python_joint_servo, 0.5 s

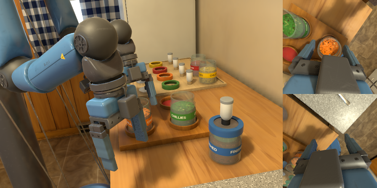R joints 36 -2 116 0 -106 0, 370 -430 125, 11 -8 -99, -60 -80 0, 94. L joints -51 15 89 5 -85 -13, 398 -199 105, 15 -31 -94, -90 -44 0, 94. Torso joints 829. Base. Camera 416 -825 410, -1 92 -39, 99 -4 -10
right.servo_j([0.637, -0.033, 2.028, 0.000, -1.854, 0.005])
right.gripper.move(0.094)
left.servo_j([-0.882, 0.265, 1.554, 0.082, -1.478, -0.228])
left.gripper.move(0.094)
torso.move(0.829)
base.move(0.000, 0.000, 0.000)

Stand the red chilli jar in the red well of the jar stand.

right.servo_j([0.636, -0.033, 2.029, -0.001, -1.854, 0.006])
left.servo_j([-0.747, 0.244, 1.781, 0.068, -1.679, -0.187])
